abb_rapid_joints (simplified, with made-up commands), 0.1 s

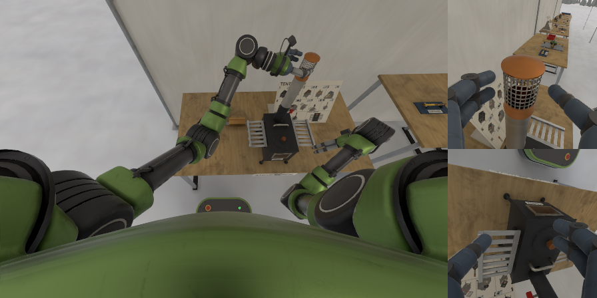R joints 46 8 118 0 -103 -149, 395 -482 304, 10 38 -92, -31 89 34, 76, tips 0 -47 145, 12 46 147, -12 46 147. L joints -29 45 77 75 -88 42, 623 -304 581, 36 -90 -25, -93 -37 -1, 65, tips 0 41 145, 12 -41 147, -12 -41 147. Torso joints 637. Base. Head 0 66. Camera 94 -3 969, 41 0 -91, 0 -100 0
T_ROB_R: MoveAbsJ [46.3,8.2,118.2,0.3,-103.3,-149.0], v10, fine, tool0;
T_ROB_R: g_MoveTo 75.6;
T_ROB_R: Set_thumb [0.0,-47.1,145.0];
T_ROB_R: Set_index [11.5,45.6,146.7];
T_ROB_R: Set_middle [-11.5,45.6,146.5];
T_ROB_L: MoveAbsJ [-29.3,45.0,76.9,75.0,-87.5,42.0], v10, fine, tool0;
T_ROB_L: g_MoveTo 64.8;
T_ROB_L: Set_thumb [0.0,40.8,144.9];
T_ROB_L: Set_index [11.5,-40.8,146.7];
T_ROB_L: Set_middle [-11.5,-41.4,146.8];
Set_torso [636.7];
Set_base [0.0,0.0,0.0];
Set_head [0.0,65.8];

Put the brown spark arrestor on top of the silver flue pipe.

T_ROB_R: MoveAbsJ [46.3,8.2,118.1,0.3,-103.3,-149.0], v10, fine, tool0;
T_ROB_R: g_MoveTo 76.5;
T_ROB_R: Set_thumb [0.0,-47.4,145.0];
T_ROB_R: Set_index [11.5,46.0,146.7];
T_ROB_R: Set_middle [-11.5,46.4,146.5];
T_ROB_L: MoveAbsJ [-24.5,42.1,86.2,78.4,-94.5,48.7], v400, fine, tool0;
T_ROB_L: g_MoveTo 77.0;
T_ROB_L: Set_thumb [0.0,47.6,145.9];
T_ROB_L: Set_index [11.5,-46.6,146.6];
T_ROB_L: Set_middle [-11.5,-46.5,146.6];
Set_base [0.1,-0.1,0.0];
